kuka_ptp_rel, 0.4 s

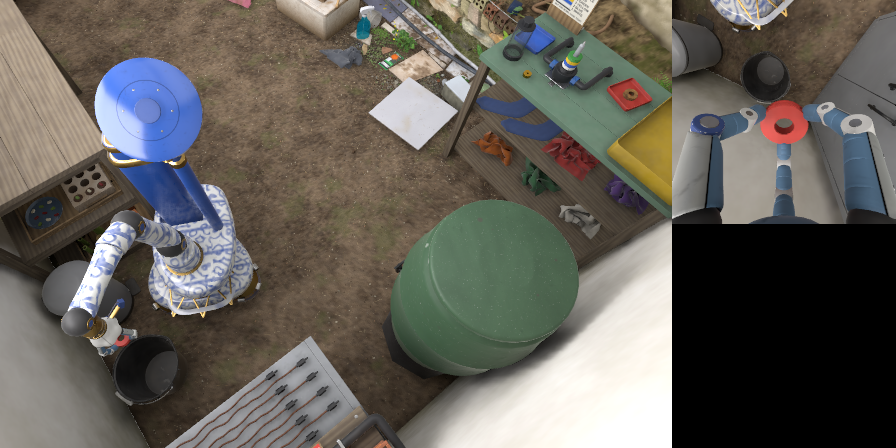R joints 17 6 -1 76 0 98 -43, 427 -121 813, 0 -1 -100, 91 42 0, 46, tips 0 -30 146, 27 16 146, -27 16 146. Torso joints 91. Base. Camera 781 492 2206, -39 9 -91, 21 98 1

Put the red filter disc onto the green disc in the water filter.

PTP_REL {A1 0.23, A2 0.24, A3 0.29, A4 -1.26, A5 -0.03, A6 1.02, A7 0.05}
GRIP(31.3)
SET_torso({t1 35.4})
